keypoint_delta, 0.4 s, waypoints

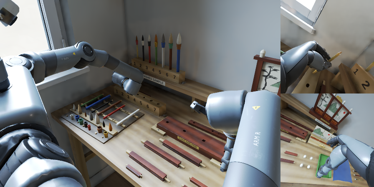R 239 449 438, 0 100 0, 87 0 50, 96, tips 17 -13 122, 29 106 123, 6 107 125, -18 107 121. L -136 573 1265, 14 25 96, 96 19 -19, 4, tips 17 -37 124, 24 -57 125, 6 -58 124, -13 -42 57. Base. Camera 711, -2 49 87, 100 5 0

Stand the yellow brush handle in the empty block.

R500500500t500500500 L478514489505466506512475504t502486495i499508497m500505498r500500500 B500500500
